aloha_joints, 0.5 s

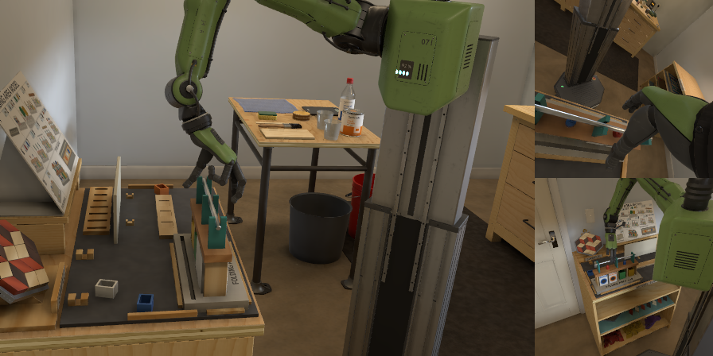R joints -59 141 98 38 30, 427 -314 230, 17 -11 -98, -42 89 -17, 94, tips 15 -7 124, 23 100 126, 6 102 125, -10 40 66. Torso joints 898. Base. Camera 1404 378 701, -82 -46 -34, -52 85 8
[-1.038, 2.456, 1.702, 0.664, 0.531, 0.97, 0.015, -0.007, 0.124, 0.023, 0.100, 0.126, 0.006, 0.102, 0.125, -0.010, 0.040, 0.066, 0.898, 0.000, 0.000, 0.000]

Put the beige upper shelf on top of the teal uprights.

[-0.938, 2.289, 1.703, 0.652, 0.688, 0.68, 0.015, 0.008, 0.124, 0.023, 0.087, 0.125, 0.006, 0.086, 0.125, -0.010, 0.040, 0.065, 0.897, 0.000, 0.000, 0.000]
